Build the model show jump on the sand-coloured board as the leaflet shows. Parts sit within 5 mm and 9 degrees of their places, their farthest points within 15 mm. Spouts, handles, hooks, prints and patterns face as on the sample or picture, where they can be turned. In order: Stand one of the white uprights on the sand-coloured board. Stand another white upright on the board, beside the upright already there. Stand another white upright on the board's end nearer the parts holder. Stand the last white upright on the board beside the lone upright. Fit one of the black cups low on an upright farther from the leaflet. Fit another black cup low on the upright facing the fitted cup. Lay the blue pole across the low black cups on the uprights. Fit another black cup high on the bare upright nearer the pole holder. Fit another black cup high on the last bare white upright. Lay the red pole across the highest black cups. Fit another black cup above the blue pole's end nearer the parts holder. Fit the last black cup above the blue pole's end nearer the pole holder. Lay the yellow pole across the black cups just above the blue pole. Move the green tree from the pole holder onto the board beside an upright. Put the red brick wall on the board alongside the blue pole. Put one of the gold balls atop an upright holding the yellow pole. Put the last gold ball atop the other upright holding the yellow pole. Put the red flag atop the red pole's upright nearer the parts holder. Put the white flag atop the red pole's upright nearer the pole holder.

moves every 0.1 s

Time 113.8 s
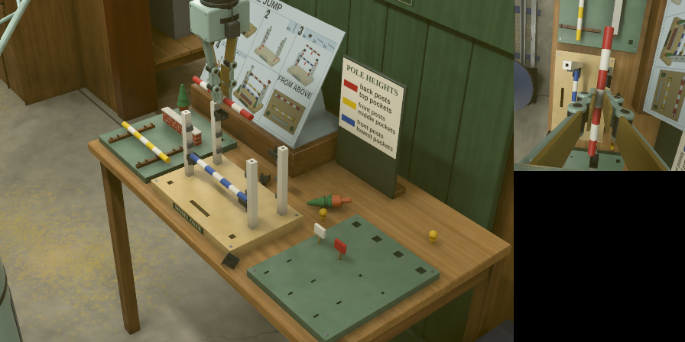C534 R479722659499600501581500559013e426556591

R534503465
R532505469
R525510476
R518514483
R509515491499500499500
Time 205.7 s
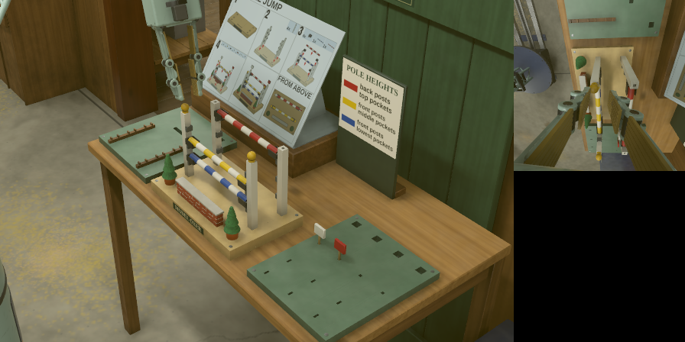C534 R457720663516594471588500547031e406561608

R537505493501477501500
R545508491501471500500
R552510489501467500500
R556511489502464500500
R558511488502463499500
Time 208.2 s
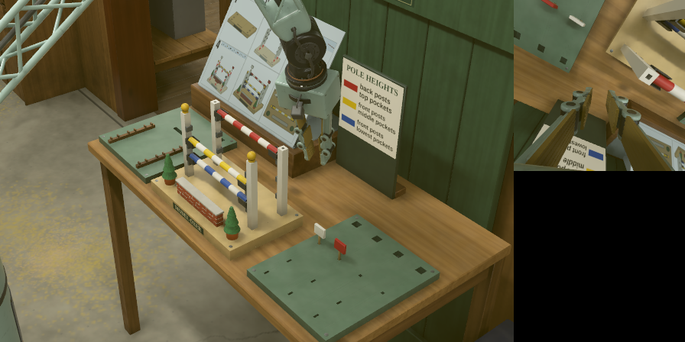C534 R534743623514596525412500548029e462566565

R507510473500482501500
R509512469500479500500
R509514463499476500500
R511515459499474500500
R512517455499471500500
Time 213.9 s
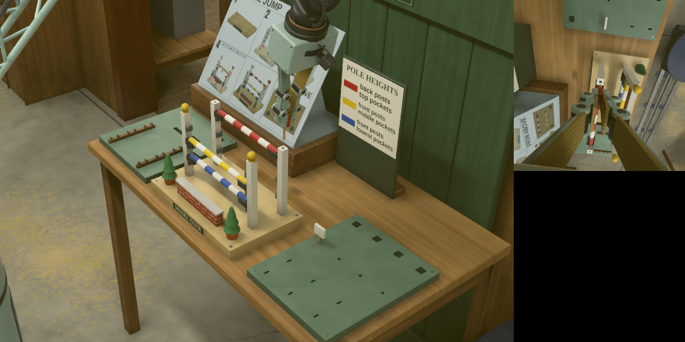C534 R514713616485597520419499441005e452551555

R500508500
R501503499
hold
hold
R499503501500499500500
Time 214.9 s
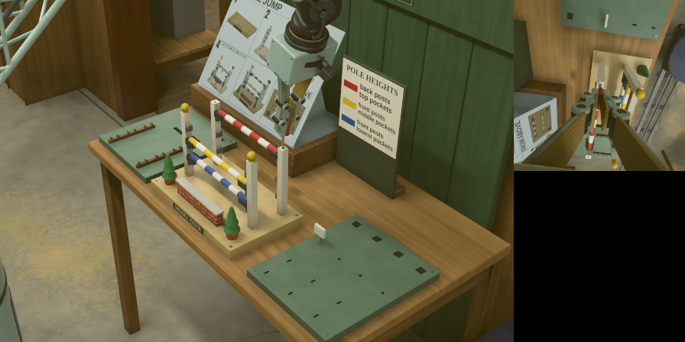C534 R513719616484596521420499440005e455554556

R500504500
R500503500
hold
hold
R500501500
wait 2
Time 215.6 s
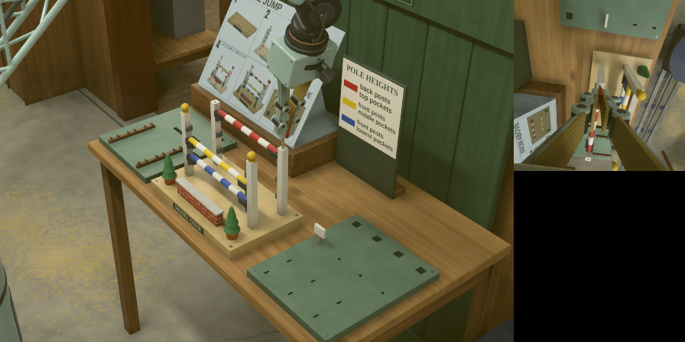C534 R513720617484597521420499440005e455555556

R500503500
R500505500
R500507500
R500508500
R500508499
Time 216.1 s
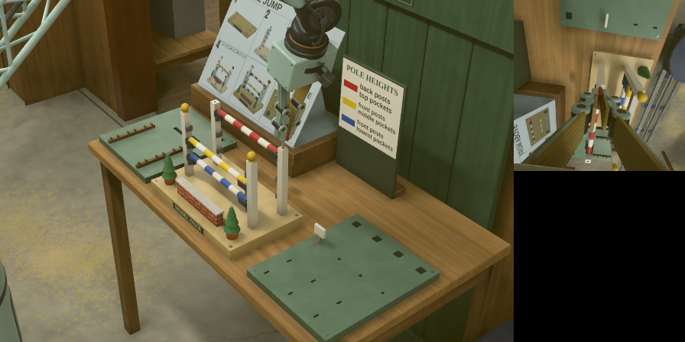C534 R514722617484596521420499441005e456556557

R500507499
hold
R499506500
hold
hold
R499503500499500500511
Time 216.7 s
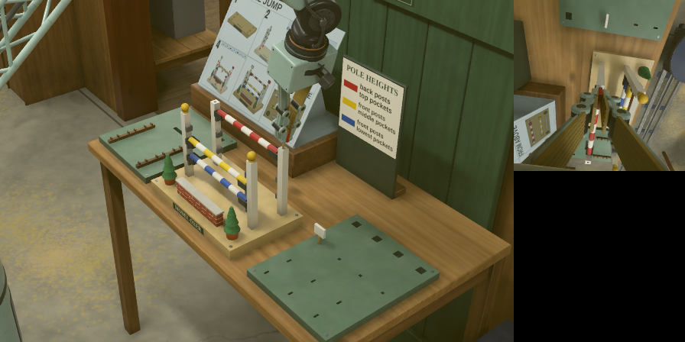C534 R514723616484596521420500441005e457556557

R499501500499500500517
hold
hold
hold
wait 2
R501494499
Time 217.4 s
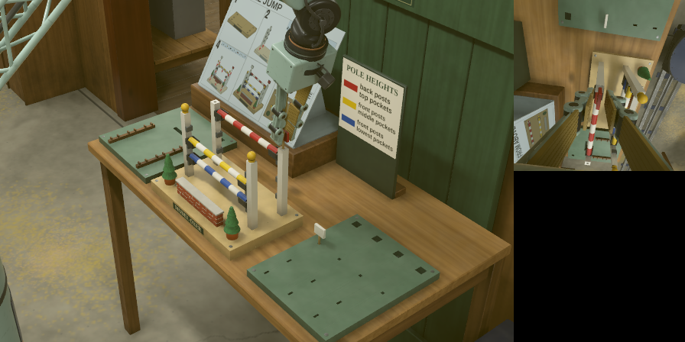C534 R513723616484597520420499441023e456556557

R502488498
R504482495
R506481494
R508490491
R510504487500500500506
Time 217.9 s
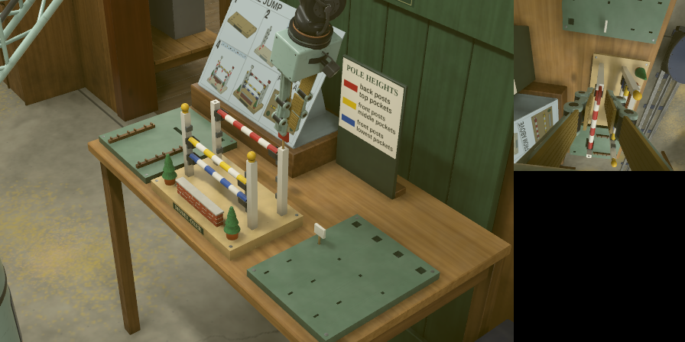C534 R516715613484597520420499441023e455553554

R514522484
R515533481
R516539480
R518540478
R518540477
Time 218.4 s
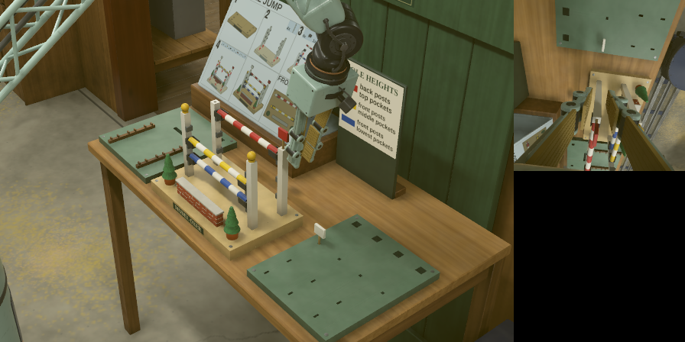C534 R524733603483596520420499440029e467563551

R518541478
R517541478
R517540478
R516536480500501498500
R514531483
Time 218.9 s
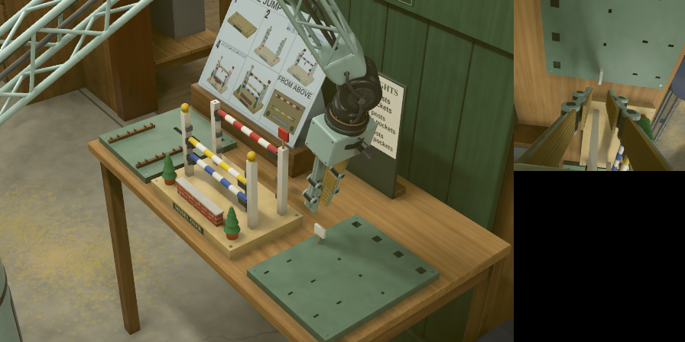C534 R534755591483596521419499441029e481579547

R509522488
R506513493
R503505497
hold
hold
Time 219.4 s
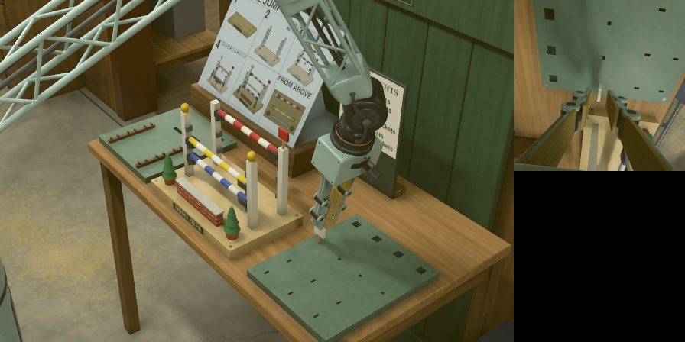C534 R536761587484597521419500441029e485584545

hold
R499504501
R498508502
R497515503
R496519504
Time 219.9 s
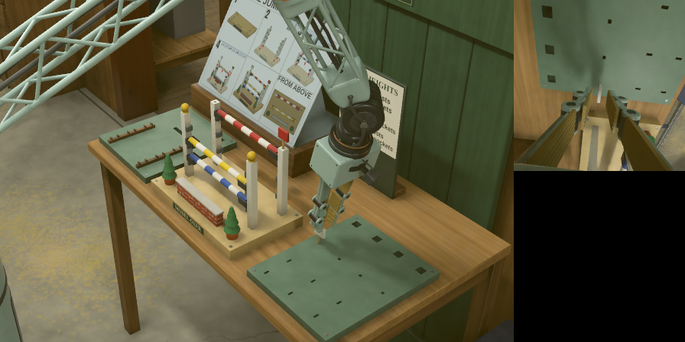C534 R536765588485597521419500441029e486586547

R496518504
R497514504
R498510503
R499508502
R499504501
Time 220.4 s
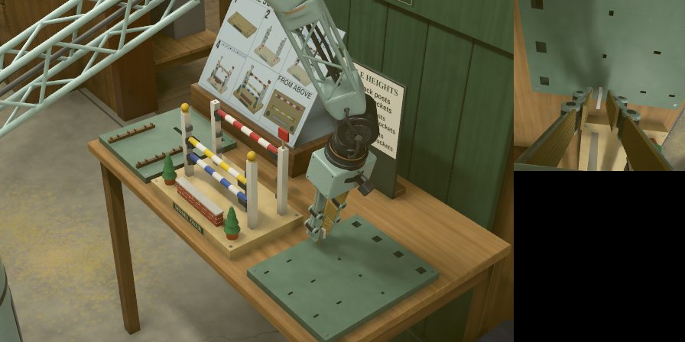C534 R534772590485597520419500441029e488591549

R500501500
hold
R500499500500500500471
hold
hold
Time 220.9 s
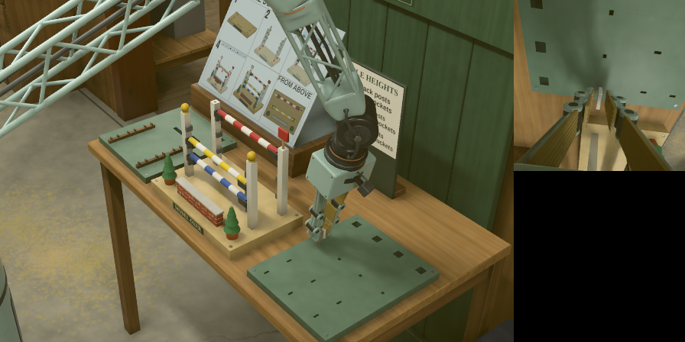C534 R534772590485597521419500441017e488591549

hold
hold
hold
hold
hold
R500494500
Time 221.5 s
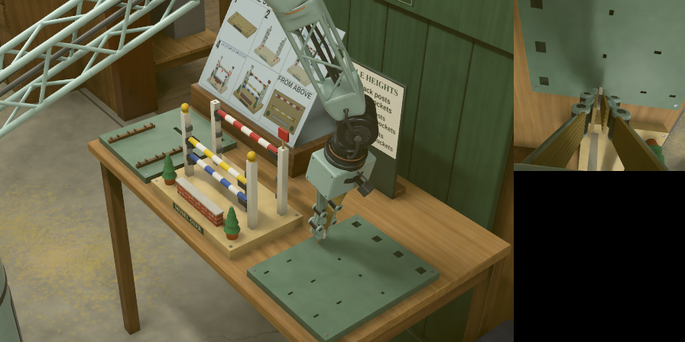C534 R534772590485597521419500441005e488591549

R500488500
R500481500
R499478503
R496477515
R494476529
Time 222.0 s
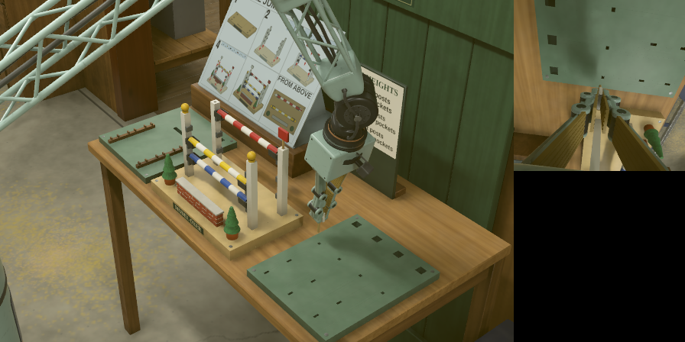C534 R533761594485597521419500441005e484584549

R492476543
R490474552
R489473556
R489474557
R488474556
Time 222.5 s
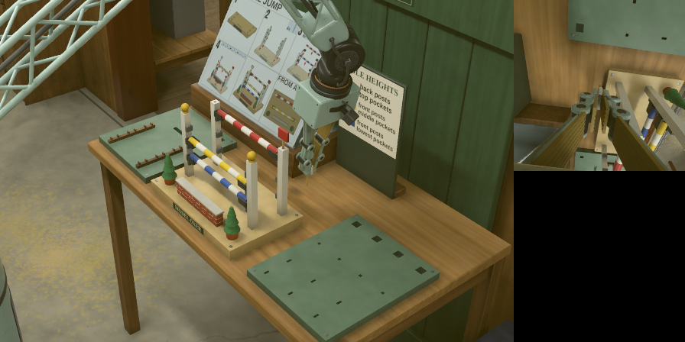C534 R528747623485597519419499441005e473578565

R487473555
R481472552
R473471548
R464472543
R458472538
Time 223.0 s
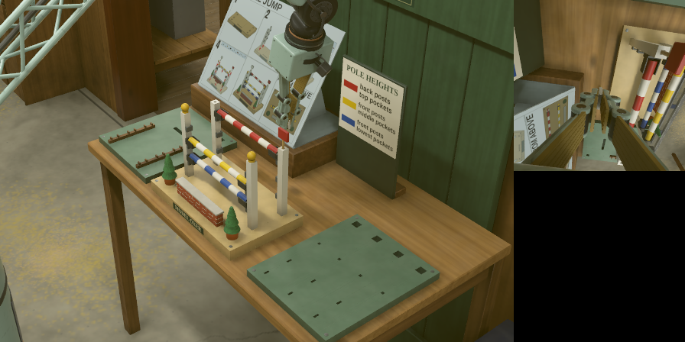C534 R514731650486597520419500441005e459572577

R454472533
R451472528
R450473526
R450474525
R452475524
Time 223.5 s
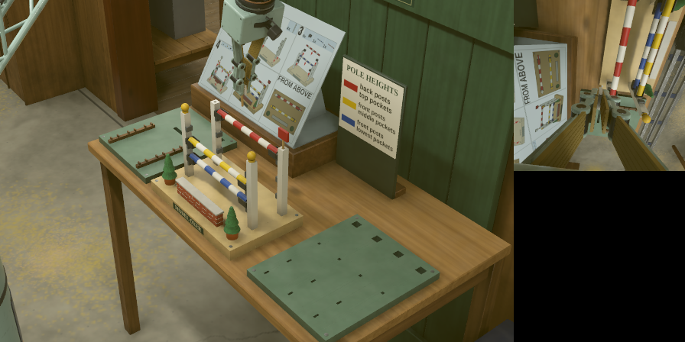C534 R487716666486597520419501441005e439558583

R456478522
R465487518
R476499512
R488509506
R497512502
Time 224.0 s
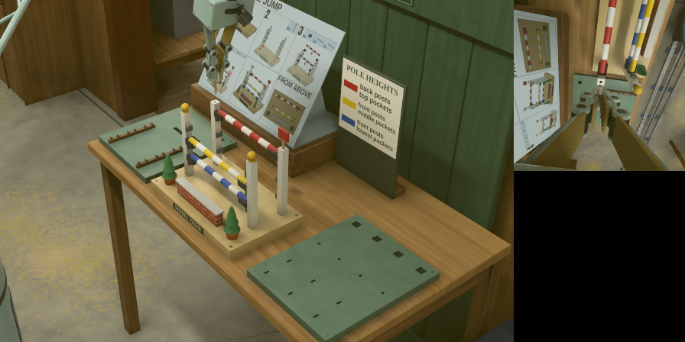C534 R473714673485597520419500441005e428554586

R501509500
hold
hold
hold
R499504500
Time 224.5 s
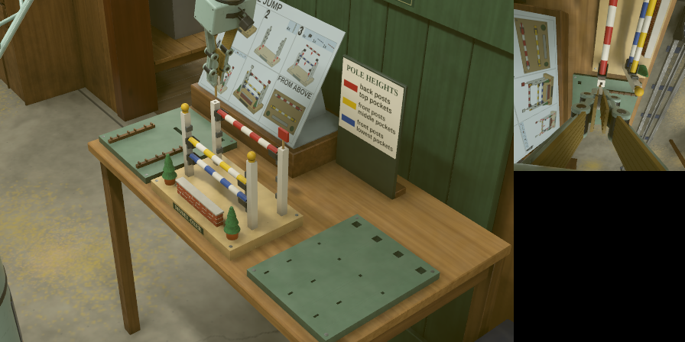C534 R473715673485597521419500441005e430555587

R498506500
R498507501
R499507500501499500500
R500507500
R500506499
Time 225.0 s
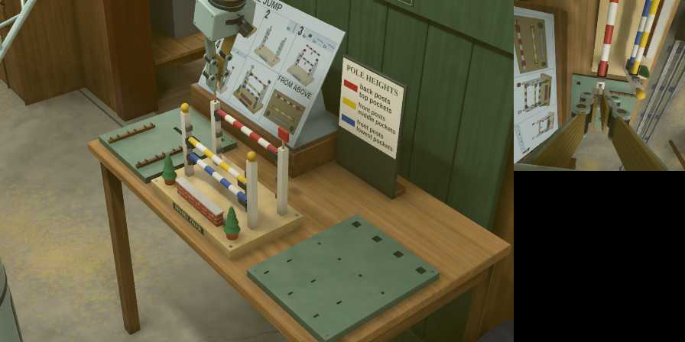C534 R472719673484596521420500440005e430557588

R500504500
R500503500
hold
hold
hold
R500503500
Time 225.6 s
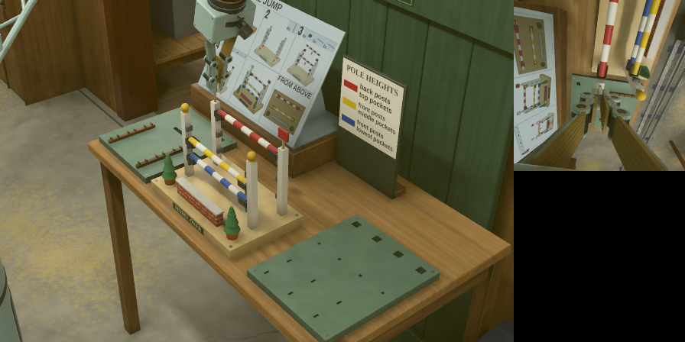C534 R472720673485596521420500440005e431557589

R500505500
R500507500499501500500
R499508500
R499508501
R500507500
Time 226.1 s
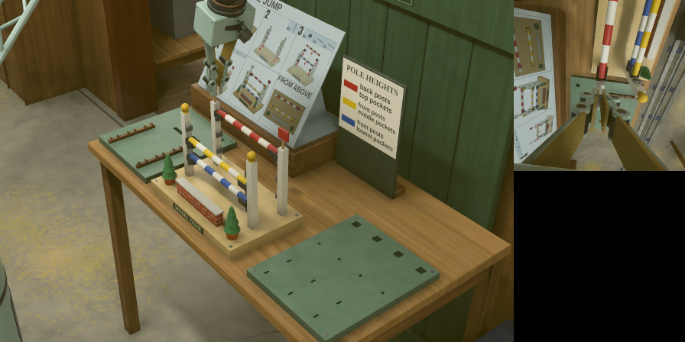C534 R472723673485597521419500441005e431559590

R500506500
hold
hold
R500503500500500500511
R500501500500500500517
hold
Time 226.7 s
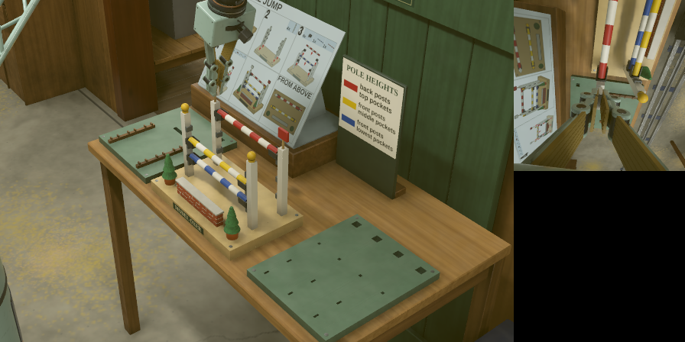C534 R472723673485597521419500441008e432559590

hold
hold
hold
hold
R501493499
R502485497
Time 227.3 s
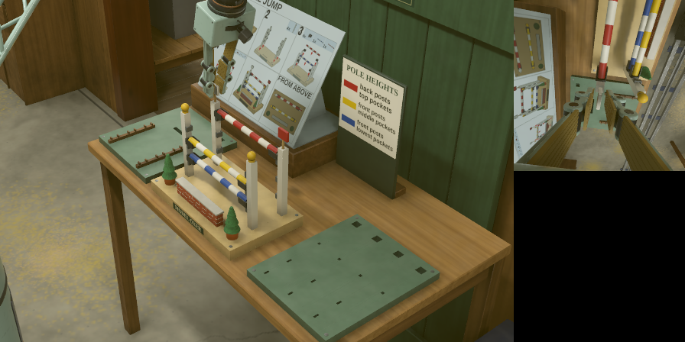C534 R472722673485597521419500441023e431558589

R502472497
R501461499500500500540
R496454507500500500540
R492453516499500500540
R489457520499499500540
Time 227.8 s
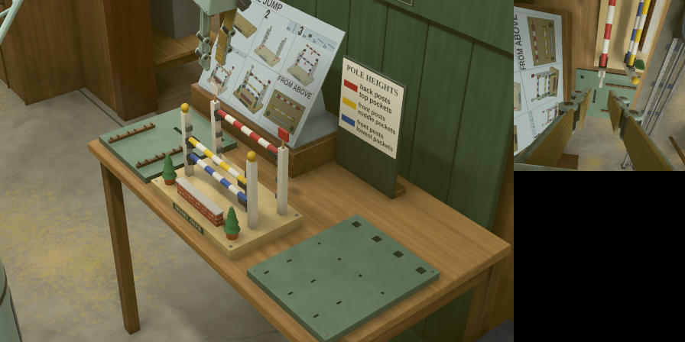C534 R471701675485597521419500441041e424549583

R490461518499499501540
R493471513500500501534
R496483509
R498493504
hold
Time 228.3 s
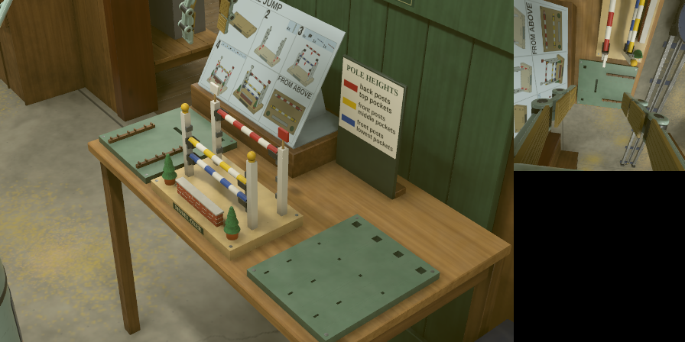C534 R468687681485597520419500441089e419546583

hold
hold
hold
hold
hold
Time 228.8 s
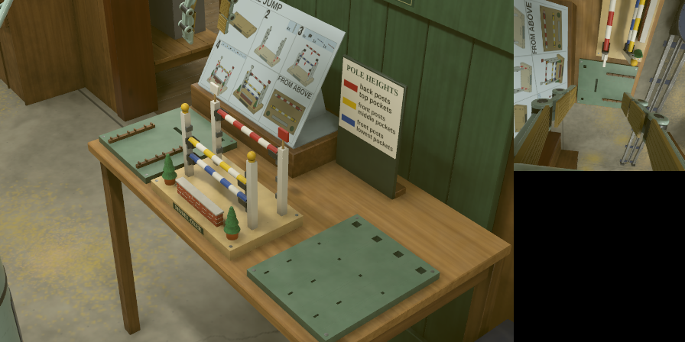C534 R468688681485597521419500441089e420546582

hold
hold
hold
hold
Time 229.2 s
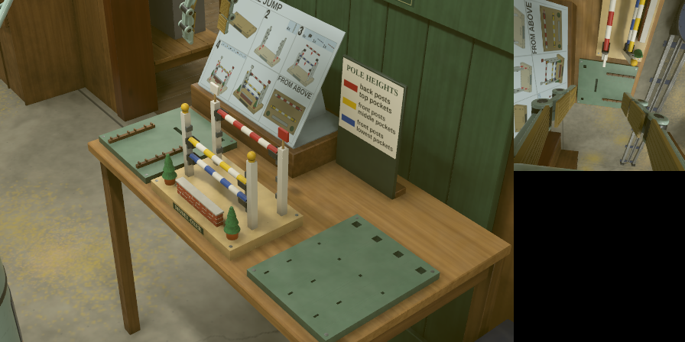C534 R468688681485597521419500441089e420546582

hold
hold
hold
hold
hold
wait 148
done
